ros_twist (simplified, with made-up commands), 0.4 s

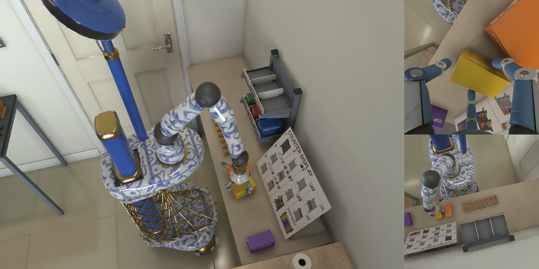R 330 -229 863, 0 -1 -100, 100 9 0, 83, tips 0 -50 147, 44 25 147, -42 24 146. Base. Camera 43 -899 2217, 12 60 -79, 95 -29 -8

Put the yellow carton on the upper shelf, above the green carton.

twist: {linear: {x: 0.000, y: -0.004, z: -0.011}, angular: {x: 0.00, y: 0.00, z: 0.00}}
gripper: {position: 0.071}
thumb: {thumb_x: 0.000, thumb_y: 0.014, thumb_z: -0.003}
index: {index_x: -0.017, index_y: -0.012, index_z: -0.003}
middle: {middle_x: 0.015, middle_y: -0.007, middle_z: -0.002}
cmd_vel: {linear: {x: 0.000, y: 0.000}, angular: {z: 0.000}}
